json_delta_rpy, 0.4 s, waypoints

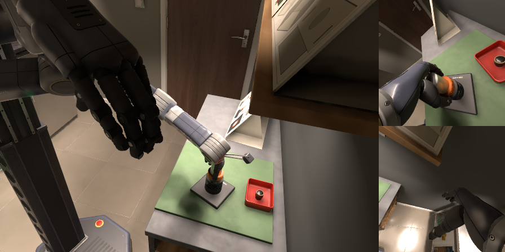R 547 -104 1421, 0 0 -100, 100 0 0, 96, tips 15 -12 123, 21 106 124, 4 106 125, -13 107 122, -28 104 102. L 529 333 938, 0 0 -100, 35 -94 0, 61, tips 15 -8 124, 21 -84 125, 4 -85 125, -12 -86 122, -27 -84 111. Base. Camera 746 -267 1592, -40 70 -59, 84 53 6

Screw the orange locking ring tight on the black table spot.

{"right": {"position": {"x": -0.3, "y": -0.2, "z": 0.1}, "rotation": {"roll": 0.1, "pitch": 0.0, "yaw": 0.0}}, "left": {"position": {"x": -0.4, "y": -1.6, "z": -0.4}, "rotation": {"roll": 0.0, "pitch": 0.1, "yaw": 17.5}, "grip": 0.53, "thumb": {"thumb_x": 0.0, "thumb_y": -8.7, "thumb_z": 0.0}, "index": {"index_x": 0.2, "index_y": 5.9, "index_z": 0.0}, "middle": {"middle_x": -0.2, "middle_y": 4.0, "middle_z": 0.0}, "ring": {"ring_x": 0.0, "ring_y": 8.0, "ring_z": 0.0}, "little": {"little_x": -0.3, "little_y": 4.9, "little_z": -1.6}}, "base": {"forward": 0.0, "left": -0.1, "turn_left": 0.0}}
